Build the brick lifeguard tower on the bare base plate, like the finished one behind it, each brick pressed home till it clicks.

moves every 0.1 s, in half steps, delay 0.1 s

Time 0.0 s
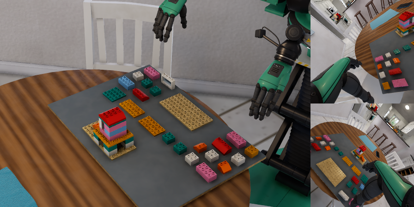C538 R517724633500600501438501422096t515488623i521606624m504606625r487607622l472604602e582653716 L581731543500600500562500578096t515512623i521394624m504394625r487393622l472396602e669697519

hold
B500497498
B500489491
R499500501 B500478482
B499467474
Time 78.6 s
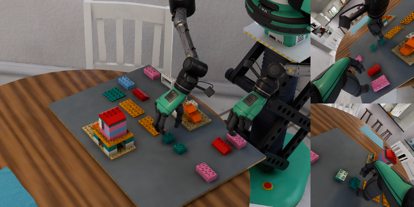C538 R513776563500600502416501445040t515519624i523574625m507574625r490540566l478539559e525709660 L570766553499600499583501556040t515481625i523426626m506426625r490460566l479461559e672699549

hold
hold
hold
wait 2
L500500503
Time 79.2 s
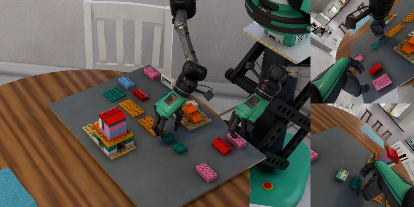C538 R512778563500600501417501445040t515519624i523574625m507574625r490540566l478539559e525709660 L570766552499600499583501556040t515481625i523426626m506426625r490460566l479461559e673699549

hold
hold
hold
R501520501
R501538501500502500500t500503500i501499500m499498500
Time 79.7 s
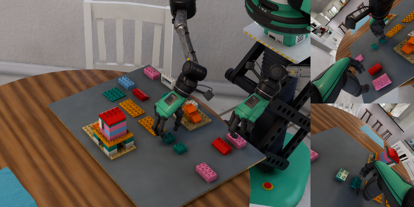C538 R512778563500600501417501445040t515519624i523574625m507574625r490540566l478539559e525710660 L570766552499600499583501556040t515481625i523426626m506426625r490460566l479461559e673699549

R501536501t500505500i501497500m499496500
R500518500
Rt500504500i500497501m500496501
Rt500504500i500497501m500496501
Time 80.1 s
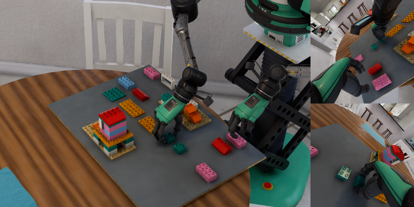C538 R512784564500600501416501446032t515523624i524571625m506570625r490540566l478539559e527713660 L570766552499600499583501556040t515481625i523426626m506426625r490460566l479461559e673699549

Ri500496500
Rt501514496i499494498m500494497r500500499l500500499 L499498501
R500490506t502527491i498488496m500487494r500500497l500500497 L490500501499508499500
R503478514t503529489i498488496m499487494l501500497 L477502500499520499500
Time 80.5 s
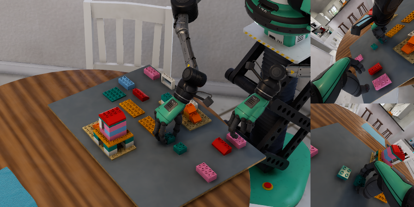C538 R513784564500600501416501446027t516526624i524568625m506568625r490540565l478539559e526712660 L570766552499600499583501556040t515481625i523426626m506426625r490460566l479461559e672699549

R508466543t502526491i498487497m499486495r500500497e461478540 L456506498501540499500
R516462574500498500500t502524492i499488497r500500497l501501498e445474567 L438508499501556501500
R519464601t501523493m500487496l501501498e439476589 L422510500501570501500
R523468614501498499500t501520494i499490497m500489496r500500497l500500498e445480598 L412512498500580500500
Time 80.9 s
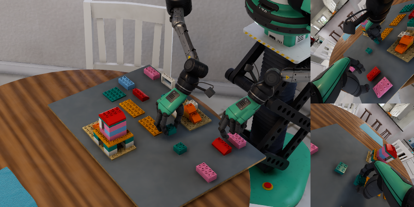C538 R515777574499600501417500445026t516527624i524568625m506568625r490540562l479540555e517708672 L560767552500600500596500528040t515481625i523426626m506426625r490460566l479461559e664702546

R523474611501498499500t501517495i499492498m500491497l500500498e454484594 L410514496500584500500
R522484598501498499500t500514496i499493498m500492497r500501497l500500498e469488583 L408514494499584501500
R514500567501498499500t500513497i499494499l500501498 L408516494500584503500
R508512537t500512497m500493497r500501498 L408516497500584503500
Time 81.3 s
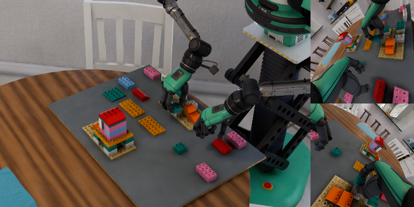C538 R519772595500600500417500444027t515526624i524568625m506568625r490541558l479540553e510706689 L541771551501600500595499470040t515481625i523426626m506426625r490460566l479461559e642708545

R503514514t501514497l500501499 L417520500501578501500
Rr499501498l500501499 L425518497499568501500
L448516498499550501500
L468516498499530501500
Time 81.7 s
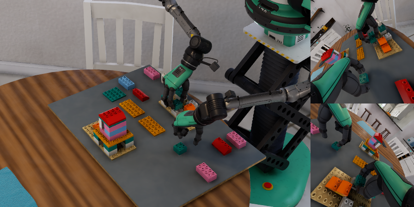C538 R520775598500600501417501444027t515526624i523568625m507568625r490542556l478542551e510706690 L525774552500600501568500426040t515481625i523426626m506426625r490460566l479461559e616714552

L487508496499514501500
Rt500513497i500495499m499493498r500501500 L497502497
L501500499
Rt500512497
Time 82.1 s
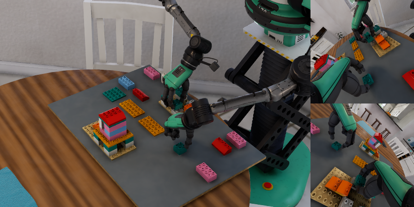C538 R520774598500600501417501444027t515526624i524568625m506568625r490542556l478542551e510706690 L522776551500600501560501420040t515481625i523426626m506426625r490460566l479461559e612714554

hold
Rt501511497
R503502500i499496499 L500510500500498500500
R506508500501500501500 L500532500
R507512499t501513497i499495499 L500540500500496500500t500494500i500506500m500505500
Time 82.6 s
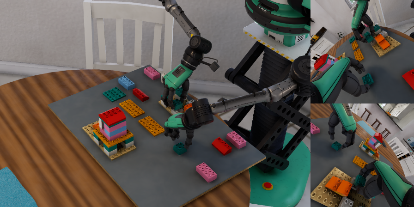C538 R520775598500600501417501444027t515526624i524568625m506568625r490543556l478542551e510707689 L522777551500600501561501421040t515481625i523426626m506426625r490460566l479461559e611715555

R506510497t501515496i500494498m500492497 L500528500
R503506500t501516496i500493498 L500512500t500494500i500506500m500505500
R499502501 Lt500495499i500504499m500503499
R499502501t501517495m500491497 Lt501487497i500507498m500506498r500500498l500500498
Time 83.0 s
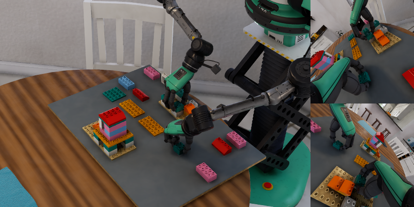C538 R521776598500600502417500444027t515526624i524568625m506568625r490543556l478542551e510708689 L522783551500600501562501422030t515476625i523431626m506431626r490460566l479461559e611717556

R500500497t501518495 Lt502479494i499511497m499509497r500500497l501500497
L500494500t502481494i499510497r500500497
R503500497 L501486501500498500500t502482495r500500497l501499497
R504500501 L504476513500490500500t501484496i499509498r500500497e526486481
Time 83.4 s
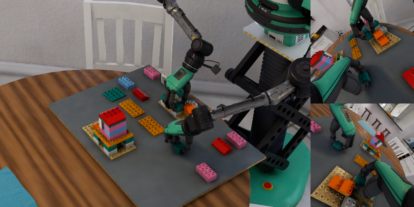C538 R521777597500600502417501444027t515526624i524568625m506568625r490543556l478542551e510708688 L522782551500600501562500422027t515473624i524432625m506432625r490460563l479461557e612716555

L507470530500476500500t501485496r500500497l500500498
R501502504t503528490i498487497m499485494 L508470537500472500500m500507498r500500497l500500498
Rt504539482i497481494m499479491 L508478534500476500500t501486496i499508498m500506498l500500498
R499502504i497480494 L504486521500486500500t501488497i499507498r500499497l500499498
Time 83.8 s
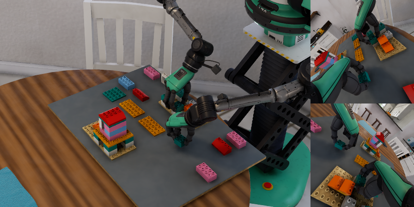C538 R521777598500600501417500444026t515527624i524568625m506568625r490543556l478542551e510708689 L523777556500600500572500430027t515474624i524432625m506432625r490460560l479460554e619714551

R499506501t504539482m499478490 L501494510t501489497m500505498l500499498
R499514499t504537483m499479491
R499530499t504535485i498482494m499480492 Lt501488497r499499499l500499499
R500536500t504532487i499484495m500482493 Lt501485496i499507498m500506498
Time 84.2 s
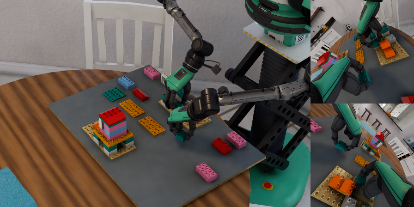C538 R521777597499600501418500443025t515528624i523568625m505568625r490543556l478542551e511709688 L524775559500600500576500435027t515475624i524433625m506432625r490459557l479459551e621713550

Rt504530489i499486496m500485495 Lt502483496i499508498m500507498r499498499
Rt504529489m500486495
Rt504529490i498487497
hold
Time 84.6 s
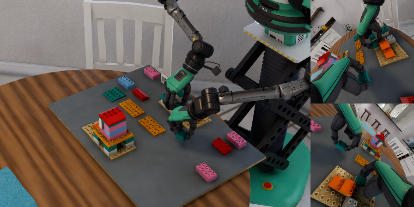C538 R521778597499600500417499444025t514526624i523567625m505567624r490543556l478542551e511709688 L524775559500600500576500435027t515474624i524433625m507432625r490457556l478458551e621713550

Rt504533488i499485496m500485495
Rt505535486i499484495m500484494 Lt501486496m500506498
L497502494i499507498
Rt504534487i498485495 Lt501487497
L496502496t502486497
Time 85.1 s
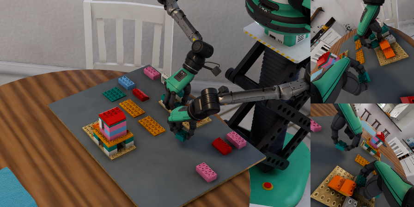C538 R521778597499600501417499444025t514526624i524566625m506566624r490543556l478542551e511709688 L524775559500600500576500435027t515474624i523433625m507432625r490457556l478458551e621714550

Lt502485496i499508498m499507498
hold
Rt504529490i499488497m500487496
R501514501t501511498i499495499m500495499
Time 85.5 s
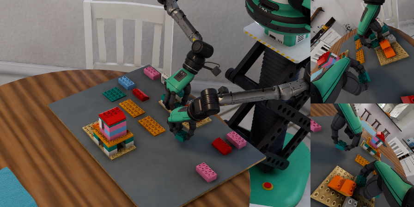C538 R521778597499600501417499444025t514526624i523566625m506566624r490543556l478542551e511709688 L524775559500600500576500435027t515474624i523433625m506432625r490457556l478458551e621714550

R500504500500500500500t500499500i500501500m500501500e499494499 Lm500506498
R500500500t500499500i500501500
Rt500499500i500502500m500501500
R501496501t500499500i500502500m500502500
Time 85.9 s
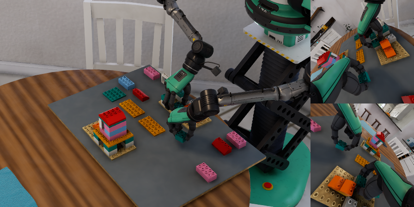C538 R521778597499600501417499444030t514524624i523568625m506568624r490543556l478542551e510708688 L523776558500600500576500435027t515474624i523433625m506432625r490457556l478458551e621714550

R500492500t500495500i500505500m500505500r500500501l500500501
R500480500i500505500m500506500r500499502l501498503
R496468504t501497500m500504501r500498506l500499503 L501500501500498500500
R478460532r500499504l500498505 L503496511500492500500
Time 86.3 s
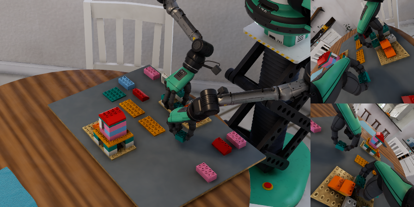C538 R521775597499600501417499444039t514519624i523573625m506574624r490542558l478541553e510707689 L523775558500600500576500435027t515474624i523433625m506432625r490457556l478458551e621713550

R458460563500498500500l500499503 L505490523500482500500
R439468589r500500502e483468606 L509476547499464501500
R432480602501498499500m501500500l501500502e491468617 L514466570497448500500
R433488601r500500502e502476615 L518462582500440500500
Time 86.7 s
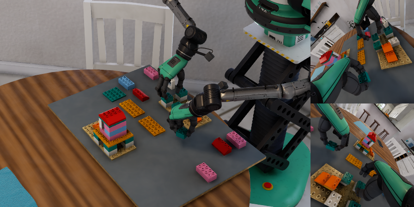C538 R511768611499600500418499443040t515519624i523574625m506575625r490541562l478540556e507701708 L525772565500600499587500450027t515474624i523433625m506432625r490457556l478458551e628710547

R440492591r500500502e512484605 L518464585500436500500e524504496
R439496587r500500502l500500502e518484599 L518466588500434500500e508532509
R435498594501498499500e527482599 L517470592500428500500
R433500598r500499501 L517472598499422501500
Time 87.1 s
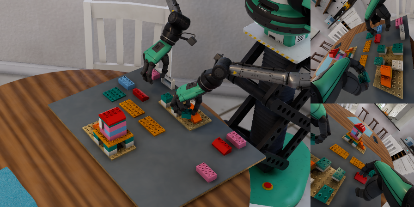C538 R499767630499600501418500443040t515519624i523574625m507575625r490541565l478539559e510697730 L529765582501600498600499493027t515474624i523433625m506432625r490457556l478458551e630713548

R436502595r500499501 L518482602497418500500
R443502582 L519500598497420500500
R459500559 L516532579499436499500
R477500534 L512556555499456499500
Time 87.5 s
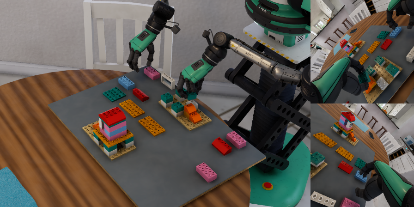C538 R486767648500600501419501442040t515519624i523574625m507575625r490540566l478539560e518696745 L532763602500600498589501546027t515474624i523433625m506432625r490457556l478458551e615722556

R491500514 L507558527499478499500
R497500503500500500500 L503542509500492500500e494512511
R500500500 L501520499
hold
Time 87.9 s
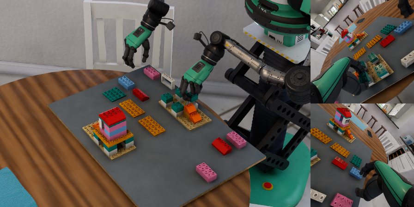C538 R484767651500600501419501442040t515519624i523574625m507575625r490540566l478539560e519696746 L533773607501600498581500559027t515474624i523433625m506432625r490457556l478458551e613726560

L500500500
hold
hold
Lt500485497
L501500501
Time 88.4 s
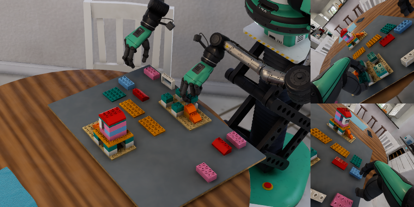C538 R484767651500600501419501442040t515519624i523574625m507575625r490540566l478539560e519696746 L533773607501600498581500558027t515474624i523433625m506432625r490457556l478458551e613726560

L503498503
Lt501487497i499507499
Lt501489497i500506499m500505498
Lt501490498i500505499m500504499
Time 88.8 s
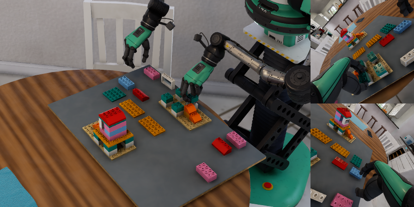C538 R484767651500600501419501442040t515519624i523574625m507575625r490540566l478539560e519696746 L534773607501600498581500558027t515474625i523433626m506432625r490457556l478458551e613726560

Lt501492498i500504499m500503499
Rt500498501i500503501m499498499 Li499504499
Rt500491502i498512503m499486492
Rt500480501i495521501m499475476
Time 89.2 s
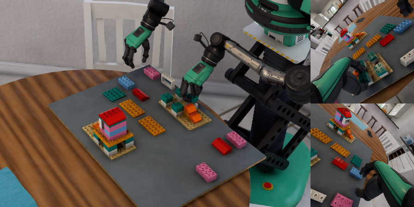C538 R484767651500600501419501442044t515516625i523579627m506570623r490540566l478539560e519696746 L534773607501600498581500558028t515475624i524432626m507432625r490457556l478458551e613726560

Rt500474499i493524498m500473461
Rt500478497i496519496m499485462
Ri497512497m500494479
Ri497503499m501498492
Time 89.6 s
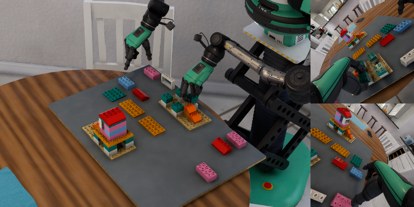C538 R484767651500600501419501442070t515489623i518604625m506544579r490540566l478539560e519696746 L534773607501600498581500558028t515475624i523432626m507432625r490457556l478458551e613726560

Rm501500495
Rt500501500i498499500 Lt502491498m500504499r500500501
R501500499t500506501i499494501 L500504497501500501500t502489497i499506498m500505498
R500500494t500512501i500490501 L500510494503498503500t502488497r500499500
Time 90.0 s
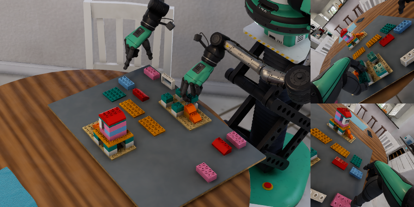C538 R484767651500600501419501442067t515490623i515600625m506544574r490540566l478539560e518696746 L533773607501600498581500558028t515474624i523432625m507432625r490458557l478458551e613726560

R500502489t500514500i500490500 L502514493503498503500t501488497m499506498
R499502482500498500500t500513495i500493498 L500510494t501484496i499508498m499507498
R498502474t500512489i500492490 L500506497t501481495i499510498m499508498
R498504469t501512484i501489483 L500502503
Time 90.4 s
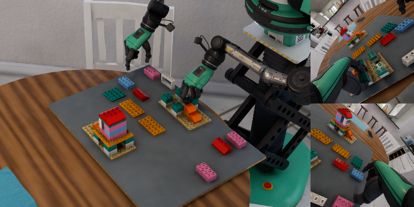C538 R484768647500600501419501441042t515508619i515587623m507544574r490540566l478539560e517696743 L533775606499600500581501559027t515474624i523433625m506432625r490457556l478458551e614727560

R496506462t501510487i501490484 Lm500508497
R495506455500498500500t500505493i501491492 L497500500t502484496i499509498m500508497
R494506448t500503498i500496498e477502450 L497500497t503486496i499508498m500507497
R495508443500498500500t500502499i500499499e477502444 L499500496t503486497i500507498m500506498
